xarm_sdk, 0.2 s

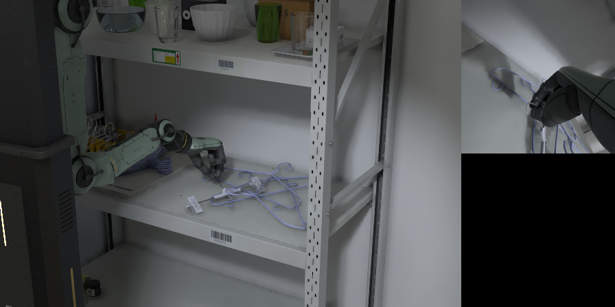R 583 -129 66, 27 -23 -93, 88 -32 34, 0, tips 20 49 148, 30 63 149, 8 61 149, -13 50 70. Base. Camera -1274 -1101 901, 84 41 -35, 44 -90 -1
arm.set_servo_cartesian([582.7, -128.6, 66.1, 160.1, 6.9, 67.5])
arm.set_gripper_position(0)
arm.move_thumb(20.1, 48.8, 147.9)
arm.move_index(30.2, 63.5, 149.3)
arm.move_middle(8.3, 60.8, 149.4)
arm.move_ring(-13.2, 50.3, 70.0)
base.move(0.0, 0.0, 0.0)

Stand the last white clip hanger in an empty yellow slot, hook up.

arm.set_servo_cartesian([575.6, -135.3, 74.3, 157.3, 4.8, 72.8])
arm.move_thumb(20.1, 51.1, 147.7)
arm.move_index(30.1, 63.2, 149.1)
arm.move_middle(8.1, 60.5, 149.7)
arm.move_ring(-13.1, 50.1, 71.4)
